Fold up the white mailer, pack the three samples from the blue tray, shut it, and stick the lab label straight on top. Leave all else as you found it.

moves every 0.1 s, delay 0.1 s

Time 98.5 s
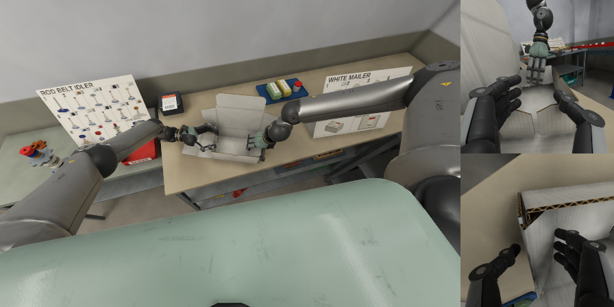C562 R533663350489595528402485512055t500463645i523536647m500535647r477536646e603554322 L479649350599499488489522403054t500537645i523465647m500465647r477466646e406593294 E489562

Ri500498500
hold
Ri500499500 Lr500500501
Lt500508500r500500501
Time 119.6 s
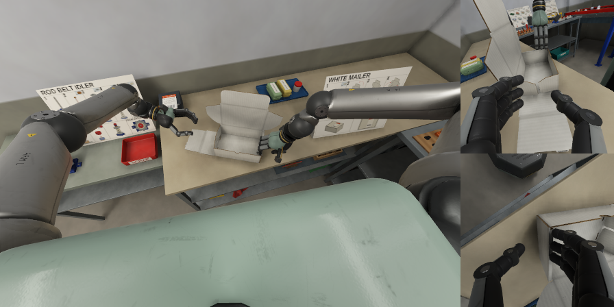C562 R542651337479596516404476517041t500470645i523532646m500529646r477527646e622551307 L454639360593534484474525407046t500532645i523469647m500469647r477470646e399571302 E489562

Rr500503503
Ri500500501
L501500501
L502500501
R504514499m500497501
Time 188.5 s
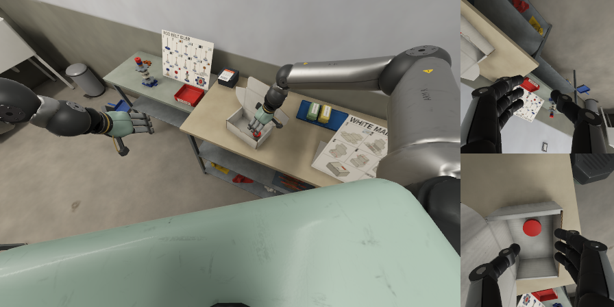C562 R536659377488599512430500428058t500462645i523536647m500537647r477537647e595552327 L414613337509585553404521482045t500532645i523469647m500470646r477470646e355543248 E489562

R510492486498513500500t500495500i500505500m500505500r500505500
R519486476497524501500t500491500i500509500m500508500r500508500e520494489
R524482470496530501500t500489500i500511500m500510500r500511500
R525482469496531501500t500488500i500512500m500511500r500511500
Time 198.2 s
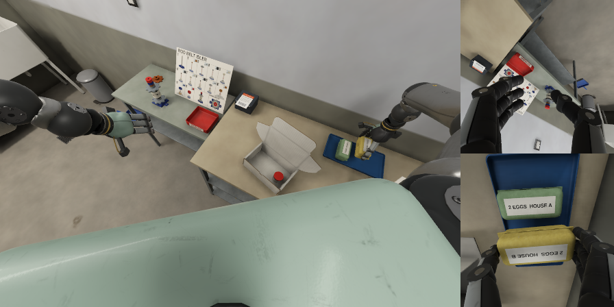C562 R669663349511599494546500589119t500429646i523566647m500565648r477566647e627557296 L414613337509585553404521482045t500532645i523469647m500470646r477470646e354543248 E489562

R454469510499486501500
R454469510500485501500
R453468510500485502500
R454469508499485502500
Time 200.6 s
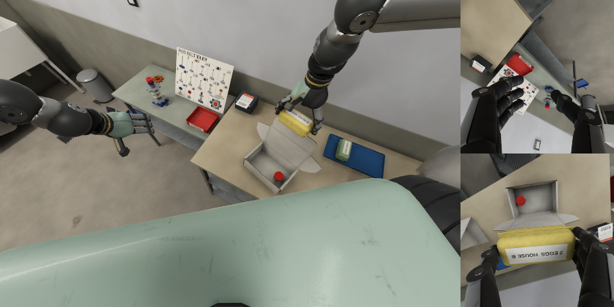C562 R553600338507600506434500575119t500429646i523565647m500565648r477566647e612509305 L414614337509585553404521482045t500532645i523469647m500470646r477470646e355543249 E489562

R483540486501498500500e482513524
R490548489e484519524
R493552491e484524524
R494553492501499500500e485533525
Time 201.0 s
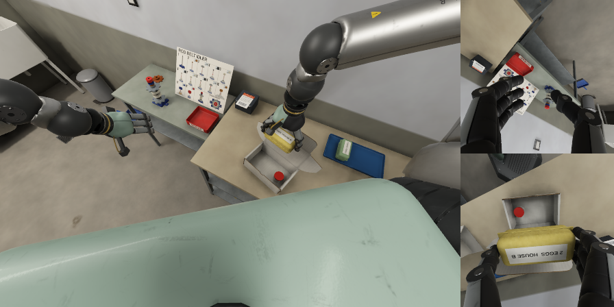C562 R545617331508599507432500573119t500429646i523565647m500565648r477566647e603514315 L414614337509585553404521482045t500532645i523469647m500470646r477470646e355543249 E489562

R494552493e488542523
R493554492501499500500e489552521
R494554493501499500500e490551516
R495553493e488546512
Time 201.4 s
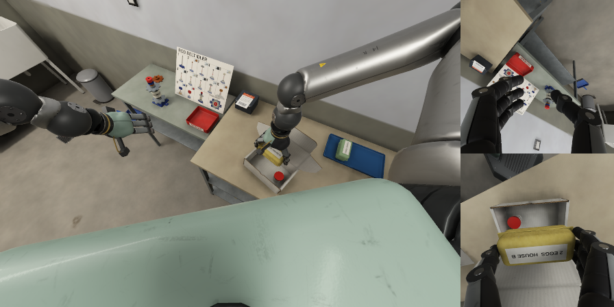C562 R541645328509599508431501572119t500429646i523565647m500565648r477566647e596537326 L414614337509585553404521482045t500532645i523469647m500470646r477470646e355543248 E489562

R497536494501499500500e493531506
hold
R500500499
hold
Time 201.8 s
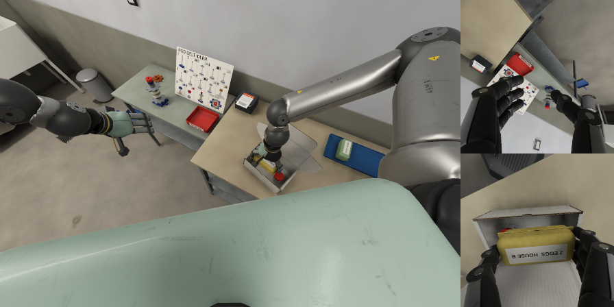C562 R540657327509599509430500571119t500429646i523565647m500565648r477566647e594544328 L414613337509585553404521482045t500532645i523469647m500470646r477470646e355543248 E489562

hold
hold
hold
hold
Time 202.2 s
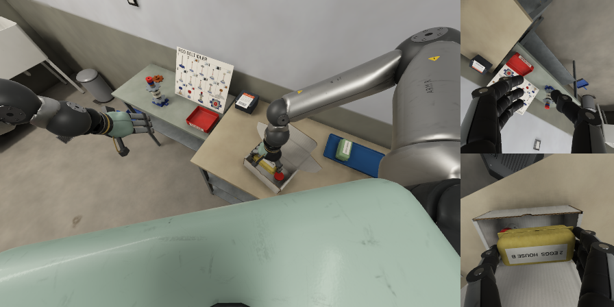C562 R540657327509599509430500571119t500429646i523565647m500565648r477566647e594544328 L414613337509585553404521482045t500532645i523469647m500470646r477470646e355543248 E489562

hold
R502498499
hold
R501499499
hold
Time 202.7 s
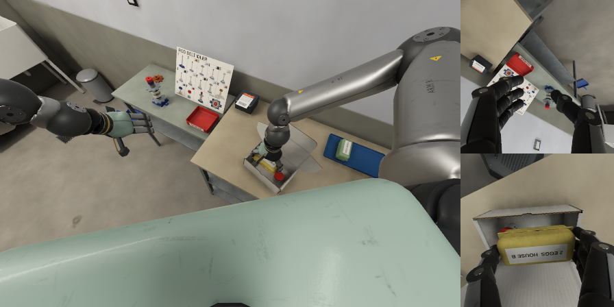C562 R541657327509599509430500571119t500429646i523565647m500565648r477566647e594544328 L414613337509585553404521482045t500532645i523469647m500470646r477470646e355543248 E489562

hold
R497511500500504501500
R494523502500508501500e493522503
R495530501e495532501
R498532500e495528500
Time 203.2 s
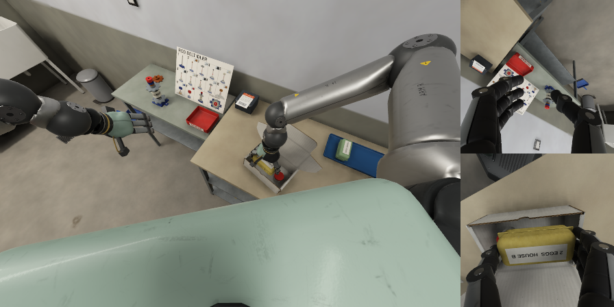C562 R539663328509599508435500576119t500429646i523565647m500565648r477566647e592552329 L414613337509585553404521482045t500532645i523469647m500470646r477470646e355543249 E489562

R501532498
R502528498500498501500
R504520498500496501500
R504514497501494500500
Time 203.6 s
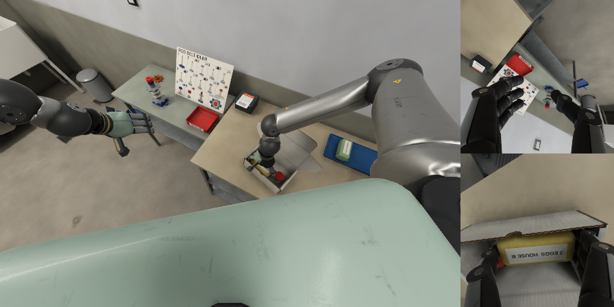C562 R539676327509599508434500575119t500429646i523565647m500565648r477566647e591560328 L414613337509585553404521482045t500532645i523469647m500470646r477470646e355543248 E489562

R503507497e503508497
hold
hold
hold
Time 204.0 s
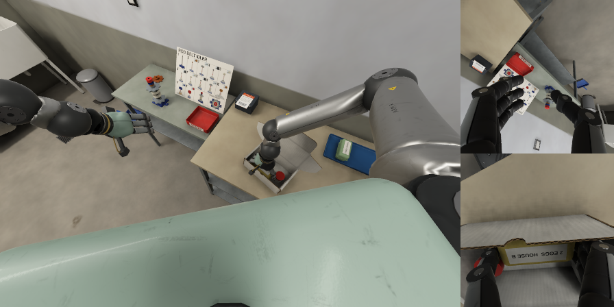C562 R540680327509599509430500572119t500429646i523565647m500565648r477566647e592563327 L414613337509585553404521482045t500532645i523469647m500470646r477470646e355543248 E489562

R500499500t500503501i500496501m500498500r500497501
Rt500501500i500500501m500500501r500500501
Rt500499500i500501500m500501500r500501500
hold
Rt500499501i500501500m500501500r500501500
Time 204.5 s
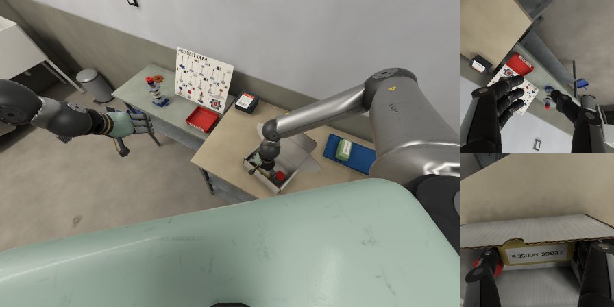C562 R540680327509599509430500572122t500428645i523567647m500567648r477567647e592563327 L414614337509585553404521482045t500532645i523469647m500470646r477470646e355543248 E489562

hold
Rt500499500i500502500m500502500r500502500
Rt500499500
R500490499t500499500
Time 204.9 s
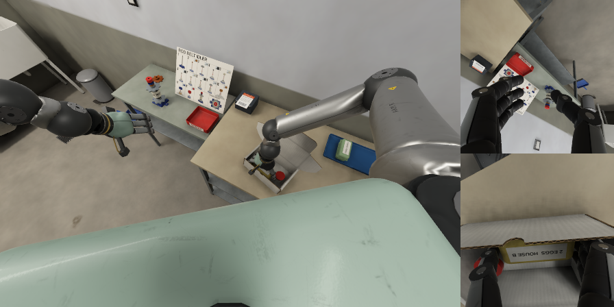C562 R540680327509599509430500572125t500426646i523568647m500569647r477569647e592563327 L414613337509585553404521482045t500532645i523469647m500470646r477470646e355543249 E489562

R500472499t500499500
R498458496i500502500m500502500r500502500
R496451493t500501500i500503500e503470503
R497461492m500502500r500502500e499475503
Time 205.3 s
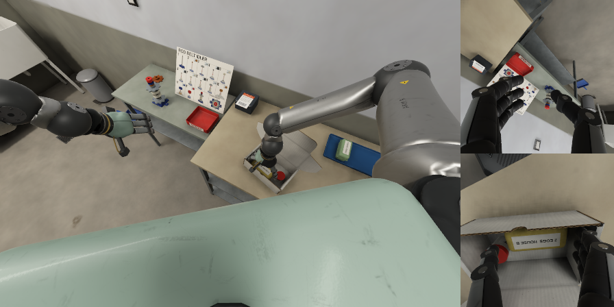C562 R539669327508599509430499572126t500424645i523570647m500570647r477570647e594557327 L414614337509585553404521482045t500532645i523469647m500470646r477470646e355543248 E489562

R499480496e500489501
Rm500501500r500501500
R501501499
hold
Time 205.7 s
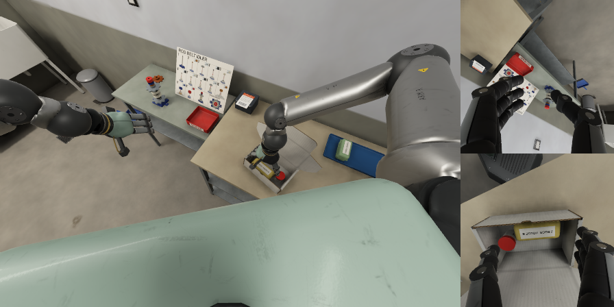C562 R538659325508599509430499572126t500426645i523573647m500573647r477573647e594551328 L414613337509585553404521482045t500532645i523469647m500470646r477470646e355543249 E489562

R501488504t500499500i500501500m500501500r500501500
R503468514500502499500
R504454522500504499500i500501500e507468496
R504449524501504499500e505456495
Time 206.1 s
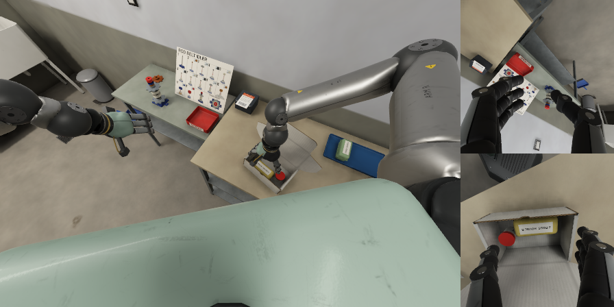C562 R539651329509599509432500573126t500425645i523574647m500574647r477574647e596543327 L414613337509585553404521482045t500532645i523469647m500470646r477470646e355543248 E489562

R504449524501504499500e502455494
R504449524500504499500e499456492
R504450524500504499500e498455490
R505451523501504499500e497458488
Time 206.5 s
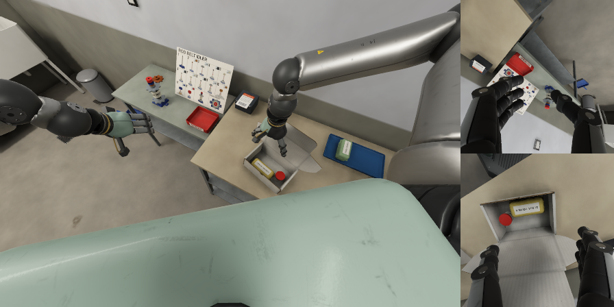C562 R540628340510599509436500577126t500425645i523574647m500574647r477574647e597524323 L414614337509585553404521482045t500532645i523469647m500470646r477470646e355543248 E489562

R507453523501504499500e497461486
R511461521500504499500e498469487
R518471520500504499500e503481488
R525481519501505499500
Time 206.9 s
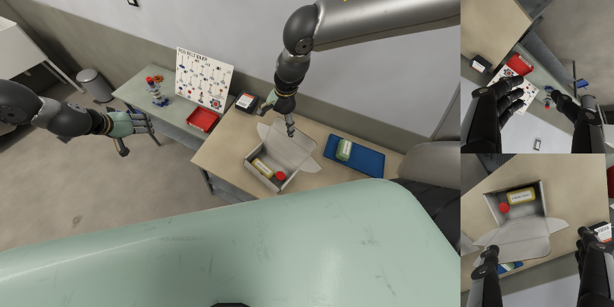C562 R544610350511599509441500581126t500425645i523574647m500574647r477574647e598510316 L415614337509585553404521482045t500532645i523469647m500470646r477470646e355543249 E489562

R534493518501506499500
R541503516501507499500
R547512514501507499500
R549517513502507499500e521514490
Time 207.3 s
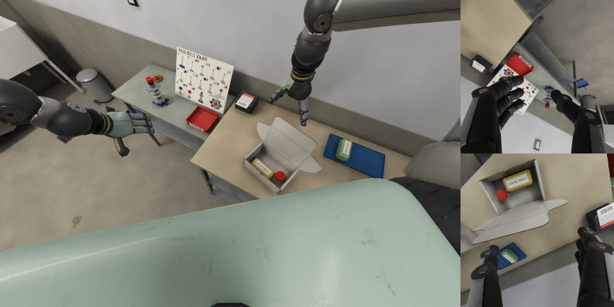C562 R559608358513599508449500586126t500425645i523574647m500574647r477574647e607514312 L414613337509585553404521482045t500532645i523469647m500470646r477470646e355543248 E489562

R549519511502508499500e520516490
R548520508501509498500e520521491
R548523504500511498500e519522491
R547525501501513498500e516518491
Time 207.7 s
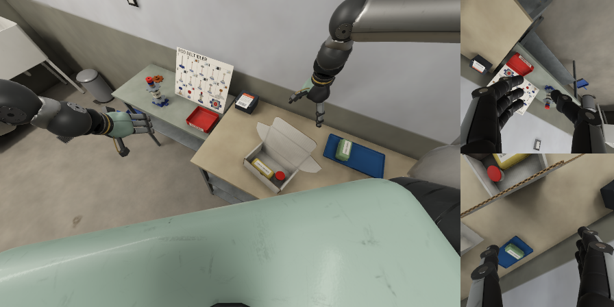C562 R578616362516598508459499591126t500425645i523574647m500574647r477574647e614520308 L414613337509585553404521482045t500532645i523469647m500470646r477470646e355543248 E489562

R546526497501514498500e514517491
R545528493500516498500e514522491
R543529492500517498500e512524493
R544529491500518498500
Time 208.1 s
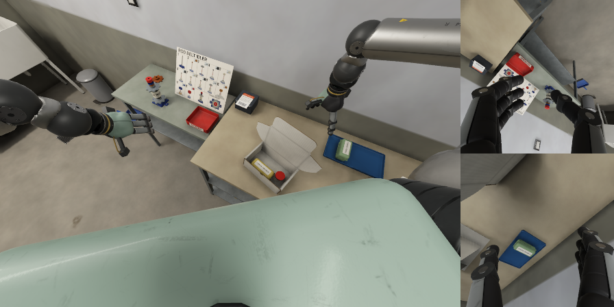C562 R599628361519598504480500598126t500425645i523574647m500574647r477574647e622529303 L414613337509585553404521482045t500532645i523469647m500470646r477470646e355543248 E489562

R545528492500518498500e509521493
R546529494500517497500e507524495
R546527496500517497500e503520499
R548526496500517497500e499517504
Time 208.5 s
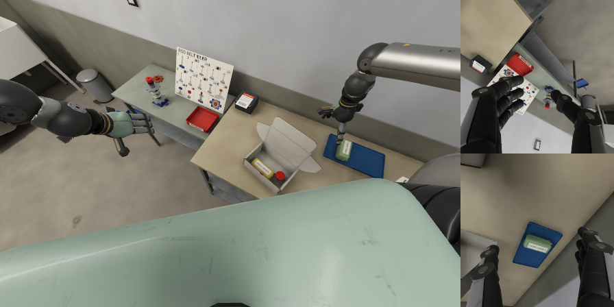C562 R621642358523597496509501600126t500425645i523574647m500574647r477574647e626541300 L414613337509585553404521482045t500532645i523469647m500470646r477470646e354543249 E489562

R548525497500517497500e497516506
R548526498500516497500e494519510
R549526498500516497500
R548525498500516496500
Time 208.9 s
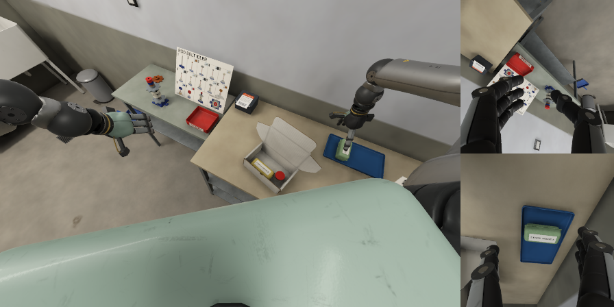C562 R643654357525596489535502594126t500425645i523574647m500574647r477574647e624548303 L414613337509585553404521482045t500532645i523469647m500470646r477470646e354543249 E489562

R536518499500512497500
R517508499501506498500
hold
hold
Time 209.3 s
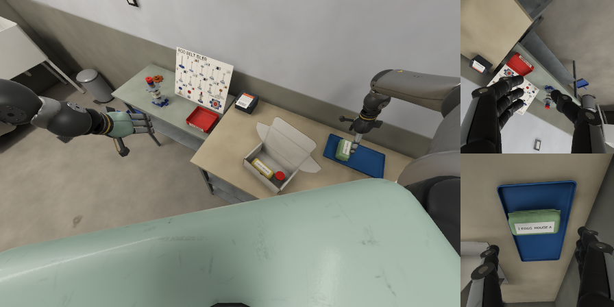C562 R655661356527595485548500588126t500425645i523574647m500574647r477574647e620553306 L414613337509585553404521482045t500532645i523469647m500470646r477470646e354543248 E489562

hold
hold
hold
hold
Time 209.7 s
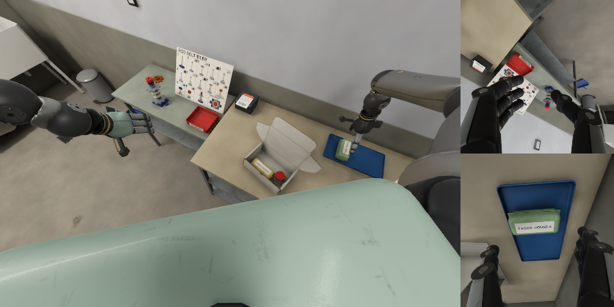C562 R655660356527595486548500588126t500425645i523574647m500574647r477574647e621553307 L414613337509585553404521482045t500532645i523469647m500470646r477470646e354543249 E489562

hold
hold
hold
R500515495500501500500
R501531493499502500500
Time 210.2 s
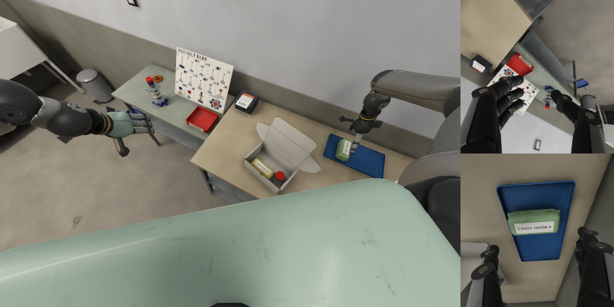C562 R655661357527595486548499588126t500425645i523574647m500574647r477574647e620554307 L414613337509585553404521482045t500532645i523469647m500470646r477470646e354543249 E489562

R500535494
R499530498
R499525498501500501500
R499518498
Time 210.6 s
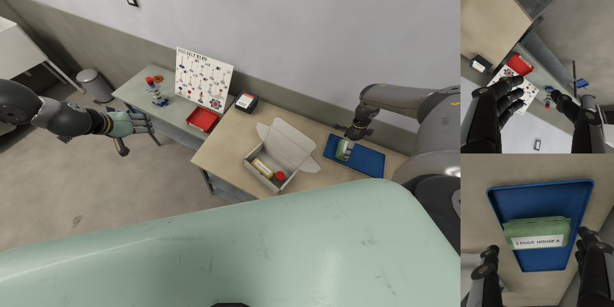C562 R656674355527595484549501587126t500425645i523574647m500574647r477574647e616562310 L414613337509585553404521482045t500532645i523469647m500470646r477470646e354543248 E489562

R499509498
R499502498
hold
Rt500500499
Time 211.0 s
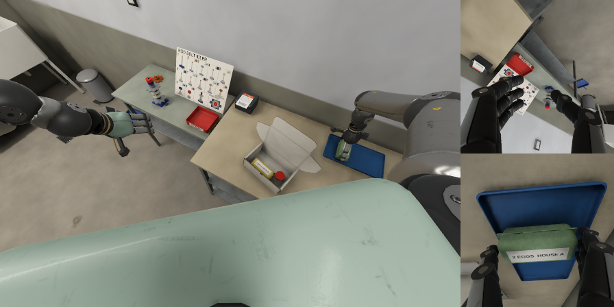C562 R656680355526595485550500587126t500424645i523575646m500574647r477574647e614566311 L414613337509585553404521482045t500532645i523469647m500470646r477470646e354543248 E489562

Rm500498500r500498500
Rm500495500r500495500
Rt500499500m500492500r500492500
Rm500490499r500490499
Rm500489499r500490499
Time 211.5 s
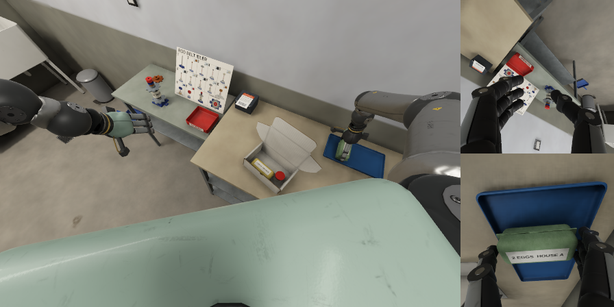C562 R656680355526595485549500587126t500424645i523575646m500569647r477569647e614566311 L414613337509585553404521482045t500532645i523469647m500470646r477470646e354543248 E489562

Rt500505502i500498501m500502500r500502500
Rt500511504i500496501m500503501r500503501
Rt500516505i500494502m500501502r500500502
R500496500t500511504m500496502r500496502
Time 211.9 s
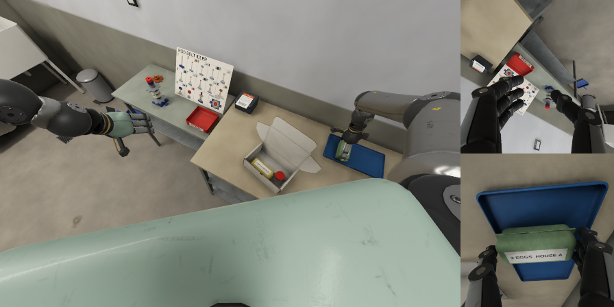C562 R656680355526595485549500587125t500425645i523573647m500568646r477568646e614566311 L414613337509585553404521482045t500532645i523469647m500470646r477470646e354543248 E489562

R500480500i500494502m500494502r500493502
R499462499t500506502
R492454499500498500500
R483454500500495500500t500507502
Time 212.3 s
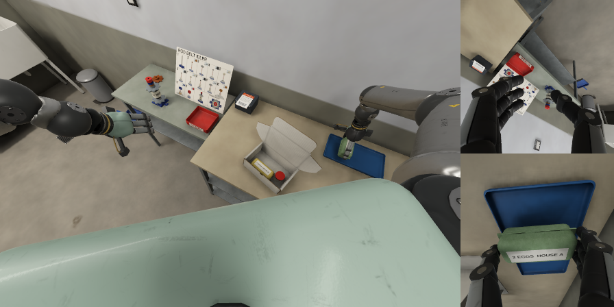C562 R656672355526595485549500587121t500429647i523571648m500567647r477567647e618560308 L414613337509585553404521482045t500532645i523469647m500470646r477470646e354543248 E489562

R472458501500492501500
R463460502500489502500
R459462503500488502500
R459462503500487501500
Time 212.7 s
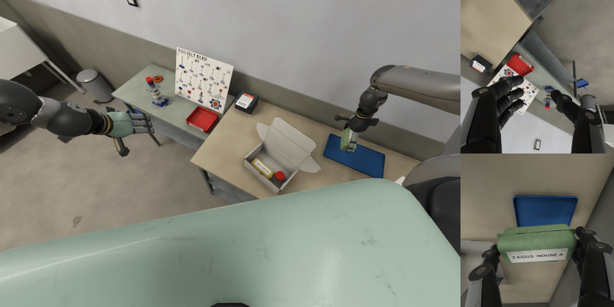C562 R644654356526596488539501592120t500429646i523570648m500567647r477567647e625549301 L414613337509585553404521482045t500532645i523469647m500470646r477470646e354543249 E489562

R458462502500487501500
R459463501500488501500e498483501
R458463501500487501500e495475505
R457462501500487501500e490469510
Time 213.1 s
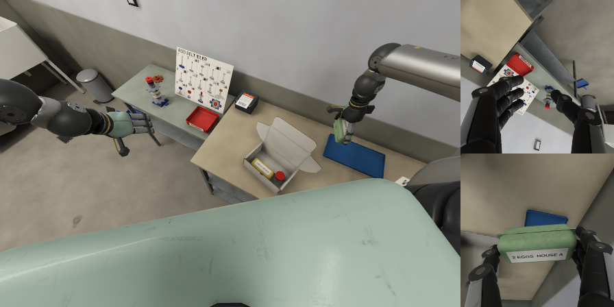C562 R624636358526596495517501598120t500429646i523570648m500567648r477567647e627540298 L414613337509585553404521482045t500532645i523469647m500470646r477470646e354543248 E489562

R458464499499487501500e489467509
R456464498500485501500e487466508
R456466496500485501500e487470507
R457467495500485500500e485471508
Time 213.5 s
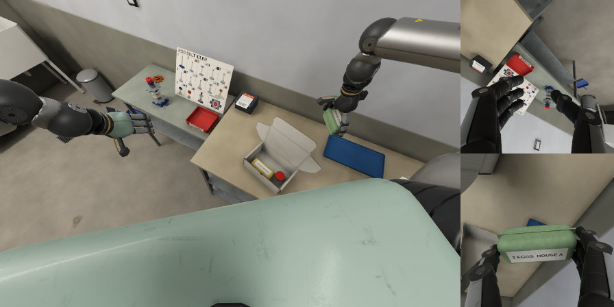C562 R607623359525597500498500600120t500429646i523570648m500567648r477567647e624529300 L414614337509585553404521482045t500532645i523469647m500470646r477470646e355543248 E489562

R457468495500484500500e483470508
R456468495500484500500e481473509
R456469494500485500500e479474509
R454471492500484500500e476469507
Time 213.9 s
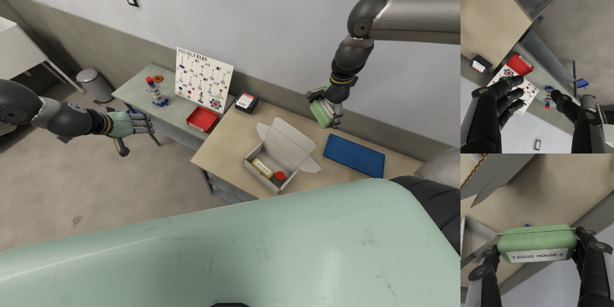C562 R588609357525597507475500597120t500429646i523570648m500567648r477567647e618517303 L414613337509585553404521482045t500532645i523469647m500470646r477470646e355543249 E489562

R456478487500485499500e475469506
R455483481501486499500e475475507
R455490476501487499500e477482509
R457497473500487499500e475487511
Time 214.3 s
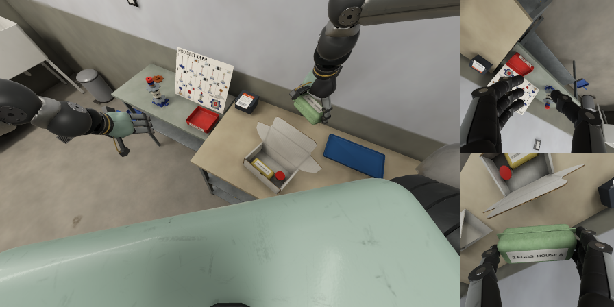C562 R568599352524596514453499588120t500429646i523570648m500567648r477567647e608505305 L414614337509585553404521482045t500532645i523469647m500470646r477470646e355543248 E489562

R461506472500488499500e474491513
R466513474500490499500e474495516
R475523479500492500500e477503518
R485533484500493500500t500505502e481511520
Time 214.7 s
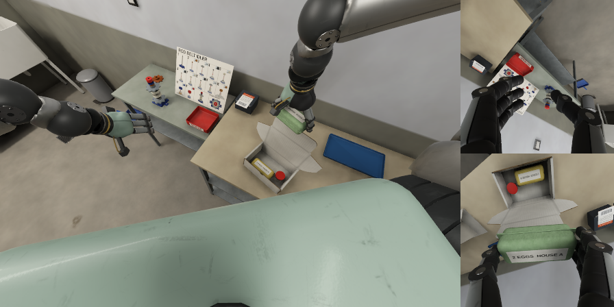C562 R551601342524595519438500578120t500429646i523570648m500567648r477567647e596500311 L414613337509585553404521482045t500532645i523469647m500470646r477470646e355543249 E489562

R495542489500495500500e485520522
R501549492500497500500e491533525
R504553494500497501500e494538523
R505553495500497501500e493538520
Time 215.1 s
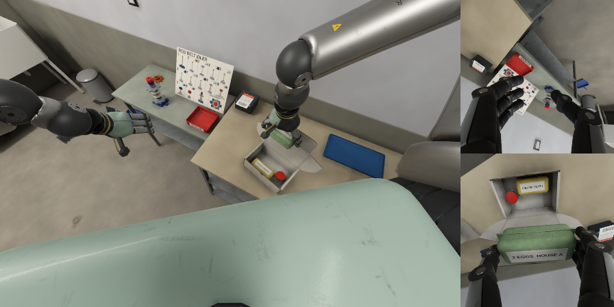C562 R547622337523595521432501573121t500428646i523570648m500566648r477566647e589513323 L414613337509585553404521482045t500532645i523469647m500470646r477470646e355543249 E489562

R506553498e495541518
R507552500e501547514
R507553503e510556509
R508550504e515558503
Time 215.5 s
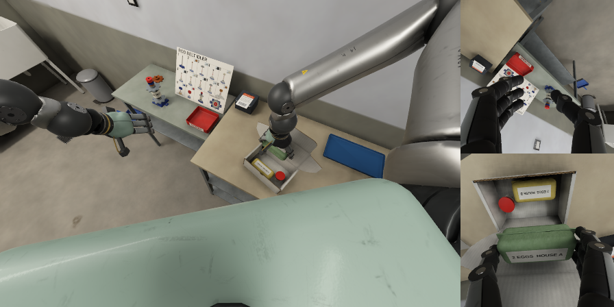C562 R550646336523595521430501572121t500428646i523570648m500566648r477566647e589533329 L414613337509585553404521482045t500532645i523469647m500470646r477470646e355543248 E489562

R507530503e512537499
R503509501
R500499499
hold
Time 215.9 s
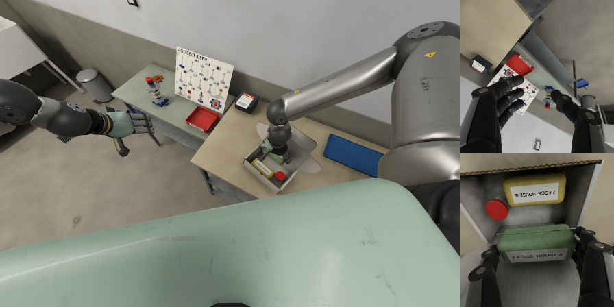C562 R551657338523595521430501572121t500428646i523570648m500566648r477566647e591543329 L414613336509585553404521482045t500532645i523469647m500470646r477470646e354543248 E489562

hold
hold
hold
hold
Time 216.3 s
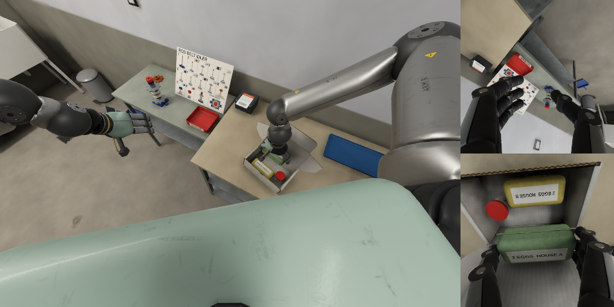C562 R552657338522595521430501572121t500428646i523570648m500566648r477566647e592543329 L414613337509585553404521482045t500532645i523469647m500470646r477470646e355543249 E489562

hold
R501499499
hold
hold
R501512499500499500500
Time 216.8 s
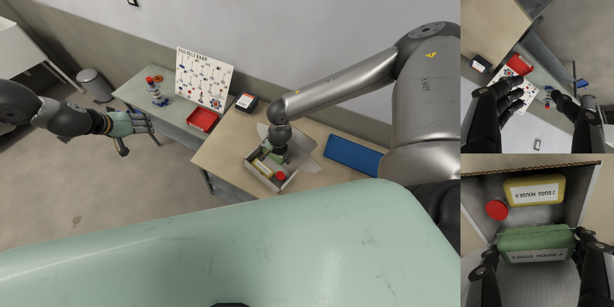C562 R552657338522595521430501572121t500428646i523570648m500566648r477566647e592543329 L414613337509585553404521482045t500532645i523469647m500470646r477470646e355543248 E489562

R501525499e502527499
R501531499
R501530500501500501500e502528497
R500528500e502529495
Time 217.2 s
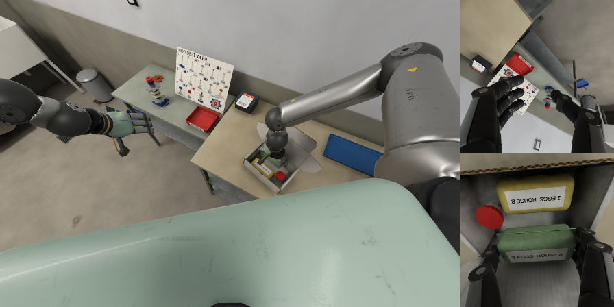C562 R552669338522595521429501571121t500428646i523570648m500566648r477566647e592554328 L414613337509585553404521482045t500532645i523469647m500470646r477470646e355543248 E489562

R501526499e503524496
R500520499e502520496
R500514499e504517495
R500508499e503512496
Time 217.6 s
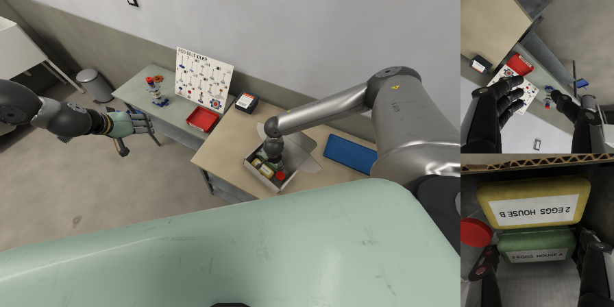C562 R552679338522595522429500571121t500428646i523570648m500566648r477566647e593564326 L414613337509585553404521482045t500532645i523469647m500470646r477470646e355543248 E489562

hold
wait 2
Rt500503501i500498501m500498501r500497501
Rt500499500i500500501m500500501r500500501
Ri500501500m500501500r500501500
